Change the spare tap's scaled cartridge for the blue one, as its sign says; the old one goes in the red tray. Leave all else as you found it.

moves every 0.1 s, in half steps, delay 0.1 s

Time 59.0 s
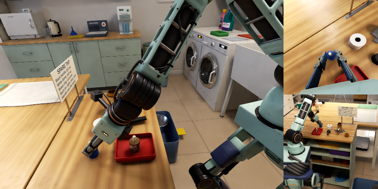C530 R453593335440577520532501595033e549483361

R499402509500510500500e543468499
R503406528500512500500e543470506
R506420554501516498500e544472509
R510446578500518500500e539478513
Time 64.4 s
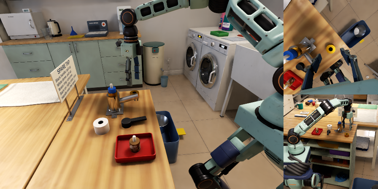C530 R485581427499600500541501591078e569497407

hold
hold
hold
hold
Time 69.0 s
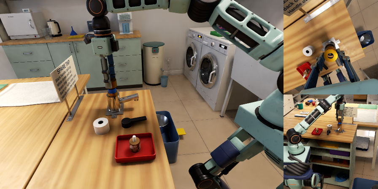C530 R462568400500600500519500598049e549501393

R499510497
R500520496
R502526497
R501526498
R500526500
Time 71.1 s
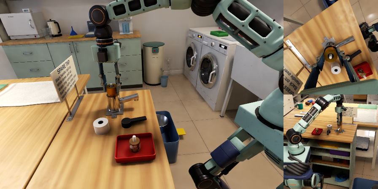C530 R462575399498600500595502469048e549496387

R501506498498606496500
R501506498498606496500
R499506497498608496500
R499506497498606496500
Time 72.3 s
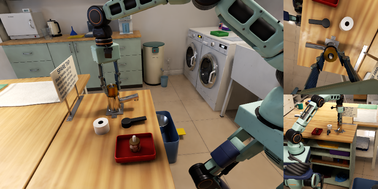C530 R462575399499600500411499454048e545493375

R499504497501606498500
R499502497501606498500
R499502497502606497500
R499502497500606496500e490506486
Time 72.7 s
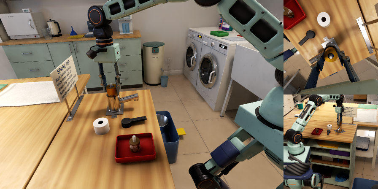C530 R462575399499600499405499531048e544493371

R499502497499604497500
R499502497499604497500
R499502497499606497500
R499502497499602497500
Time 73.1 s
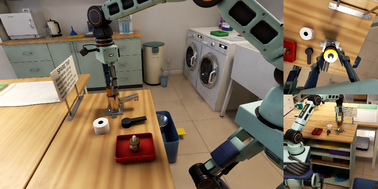C530 R462575399499600500464500593048e542493366

R499500497501582498500
R499500497501560498500
R499500497500532500500
R499500497500512500500
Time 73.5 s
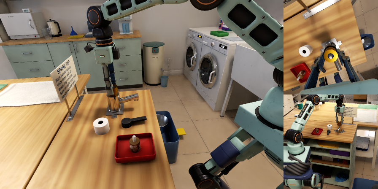C530 R462576399499600500515500599048e541493364

hold
hold
R499500497500498500517
hold
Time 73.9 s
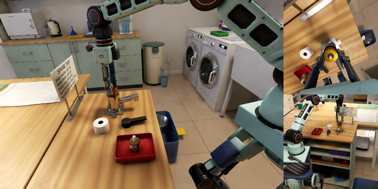C530 R462576399499600500521500598048e540493363

hold
hold
R500500500500496500500
R500500500500478500500
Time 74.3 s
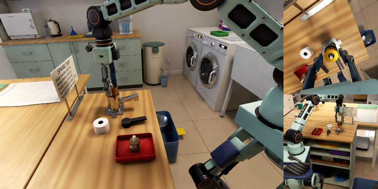C530 R462576399499600500520500598065e540493363

R500500500498454499500
R501500503498428499500
R499500502500408500500
R500500500499396502500e511496524
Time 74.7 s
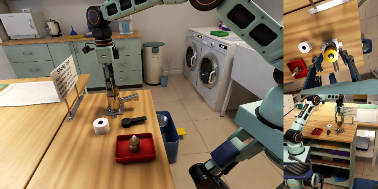C530 R462576399500600499488501599065e541494365

R500500500499394502500
R501500503499394502500
R499498497497394501500
R500500500498396499500
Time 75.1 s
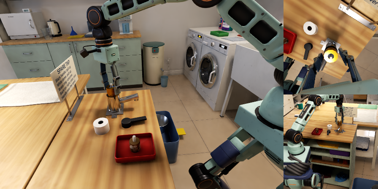C530 R462576399499600500422500562065e543493369

R500500500500396500500
R500500500499394502500
R500498500499396502500
R500500500497394501500
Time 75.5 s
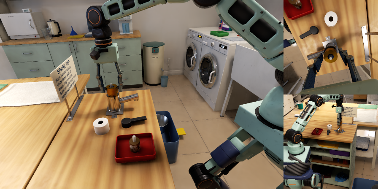C530 R462575399500600500401500488065e544493373

R500500500497394501500e507506526
R499500502499396502500
R500500500499396502500
R501500498500396500500
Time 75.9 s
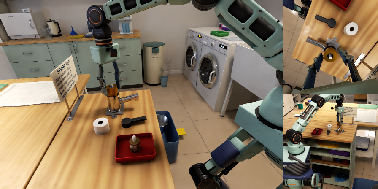C530 R462575399499600500446499416065e546494378

R500500500500396500500
R500500500499396502500
R500500500499396502500
R500500500499396502500e505510525
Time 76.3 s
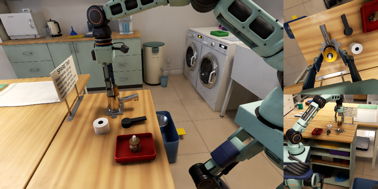C530 R462575399499600500521500402065e547495382

R500500500500394500500
R501500503500394500500
R500500500499396502500
R500500500497396501500
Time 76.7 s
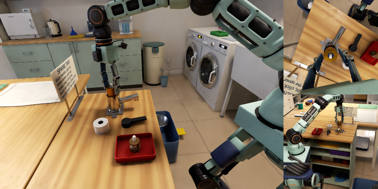C530 R462575399500600500579500438065e548497385

R500500500499396502500
R498500499499394502500
R500500500500394500500
R500500500500394500500e503514521
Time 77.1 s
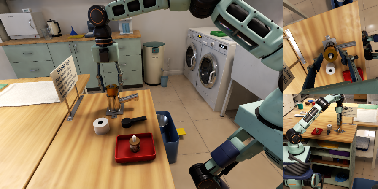C530 R462575399500600499599501512065e548499389

R500498500499396502500
R501500503499396502500
R500500500499400502500
R500500500499418502500
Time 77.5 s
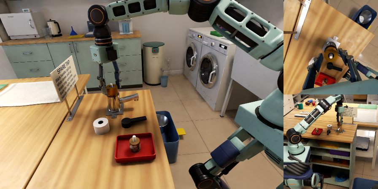C530 R462575399500600500561500579065e549501392

R500500500499440502500
R500500500500468500500
R500500500500490500500
hold
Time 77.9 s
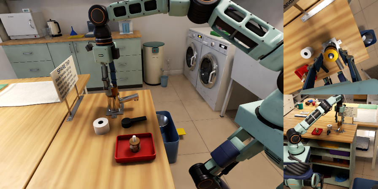C530 R462575399500600500519501598065e549503394

R500500500500502500460
R500500500500502500460
R500500500500500500460
R500500500500500500460
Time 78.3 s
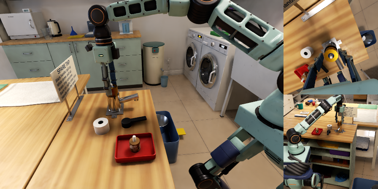C530 R462575399500600499519501598057e549503394

R499500497500500500490
R499500497500500500490
R499500497500504500490
R499500497500522500500
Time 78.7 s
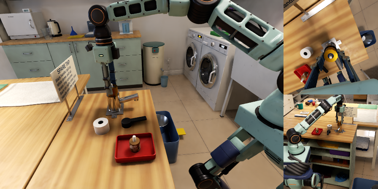C530 R462575399500600500519500598048e549503394

R499500497500544500500
R499500497501572498500
R499500497501594498500e498494489
R499500497501606498500
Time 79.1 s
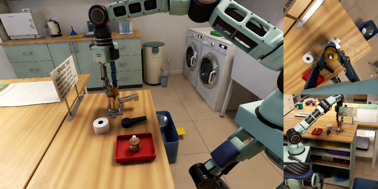C530 R462575399500600500548501588048e549501393

R499500497501606498500
R499500497501606498500
R498500496500606496500
R498500496500606496500
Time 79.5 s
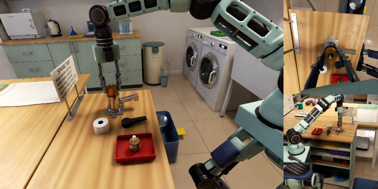C530 R462575399499600499596501528048e549499390

R498500496500606496500
R498500496502606497500
R498500496500608496500e491500485
R498502496499606497500
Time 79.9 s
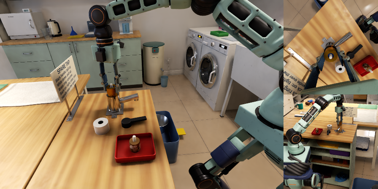C530 R462575399499600500582501443048e548496385

R497502498499606497500
R497502498499604497500
R497502498499606497500
R497502498498606499500
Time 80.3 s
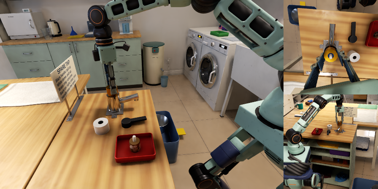C530 R462575399499600501528501404048e547495382

R498502499498606499500
R498502499498608499500
R498502499500608500500
R498502499501604498500e493500488
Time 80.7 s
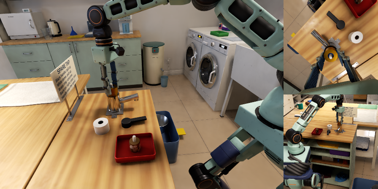C530 R462575399500600500451500413048e546494378

R498502499501604498500
R498502499501606498500
R498502499501606498500
R498502499501604498500
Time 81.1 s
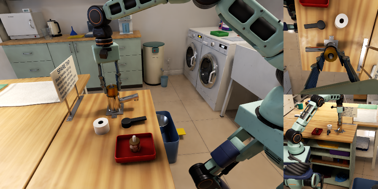C530 R462575399499600499404499473048e545493375

R498502499502606497500
R498502499502604497500
R498502499502604497500
R498502499500606496500
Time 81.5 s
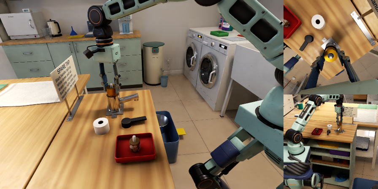C530 R462575399499600500418499558048e543492369

R498502499499604497500e490508489
R498502499501604498500
R500502500501602498500
R500502500501584498500
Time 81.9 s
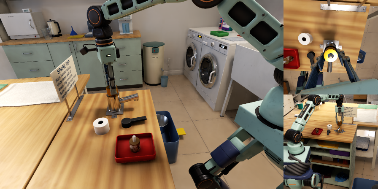C530 R462575399499600500473500596048e542493366

R500502500501562498500
R498502499501534498500
hold
hold
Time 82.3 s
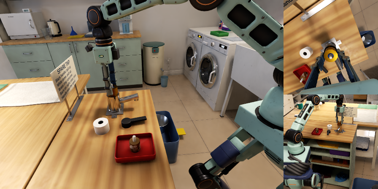C530 R462575399499600500520500598048e540493364

R500502500500498500517
hold
hold
hold
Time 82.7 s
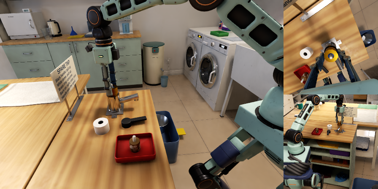C530 R462576399499600499520501598057e540494364

R499498502500496500500
R499498502500478500500
R500500500500456500500
R500500500500428500500
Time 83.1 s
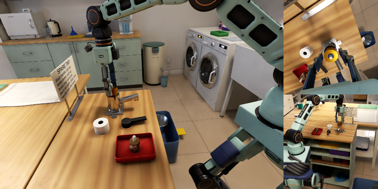C530 R461576399500600500513500599065e540494364

R500500500499406502500
R500500500497398501500
R501500498498396499500
R500500500500394500500e508500524
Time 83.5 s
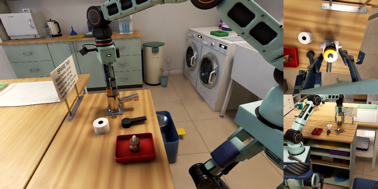C530 R462576399500600499444500583065e542493368

R500500500499394502500
R502500501497396501500
R499500497497396501500
R500500500499396502500
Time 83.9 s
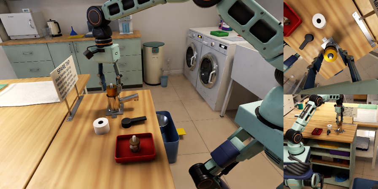C530 R462576399500600500404500527065e543493372

R500500500499396502500
R500500500500396500500
R500500500498394499500
R500500500497396501500
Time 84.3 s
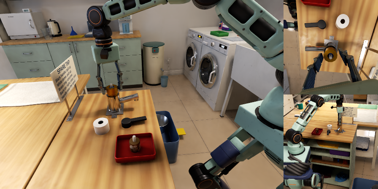C530 R462576399500600500418500442065e545494376

R500500500499396502500
R500500500499396502500e508506524
R498500499499396502500
R499502502499396502500
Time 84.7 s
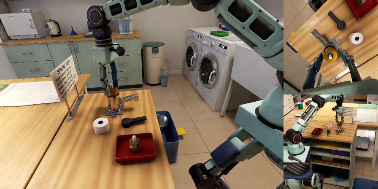C530 R461575399499600500483500401065e546495381

R501500498500396500500
R501500498500394500500
R500500500499394502500
R500500500499396502500
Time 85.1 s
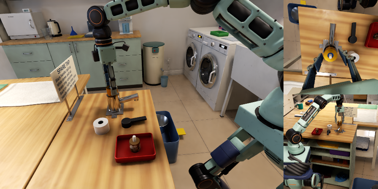C530 R462576399500600500549500413065e547496383

R500500500499396502500
R500500500500396500500e502514523
R500500500500396500500
R500500500499394502500
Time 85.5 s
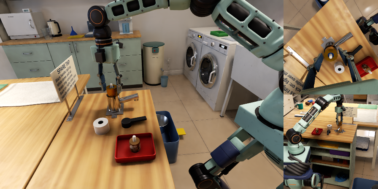C530 R462576399500600500596500473065e548498387

R500500500499394502500
R500500500499396502500
R500500500499396502500
R500500500500396500500
